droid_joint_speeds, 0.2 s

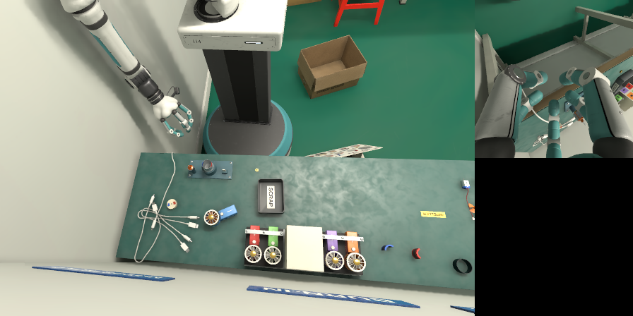R joints 52 51 130 72 34 -155, 341 -145 829, 31 47 -82, 78 36 50, 39, tips 0 -29 146, 25 -8 146, 16 22 146, -16 21 146, -25 -8 146. Torso joints 783. Base. Camera 775 255 1681, -36 -18 -92, -16 98 -13

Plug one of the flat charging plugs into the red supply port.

[0.15, 0.42, -0.17, 0.41, -0.11, -0.31, 0.77, 0.000, 0.004, 0.004, 0.013, -0.008, 0.004, 0.007, 0.008, 0.004, -0.007, 0.009, 0.004, -0.013, -0.008, 0.004, 0.000, 0.000, 0.000, 0.00]
